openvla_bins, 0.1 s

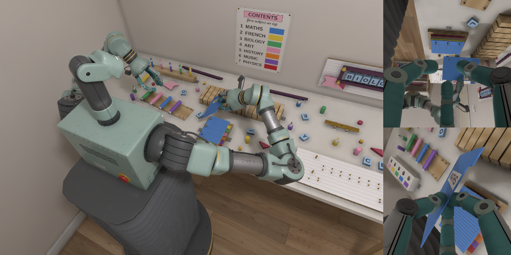R 135 -115 1122, -47 1 88, 66 67 35, 0, tips 0 -9 147, 6 4 146, -6 4 146. L -156 -192 1119, 62 64 45, -3 -55 83, 29, tips 0 23 147, 19 -11 147, -20 -11 147. Base. Camera 996, -10 -63 -77

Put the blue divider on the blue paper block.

128 137 131 134 118 137 1 128 128 128 128 128 128 128 128 128 128 128 128 128 128 128 53 128 128 128 128 128 128 128 128 128 128 128 128
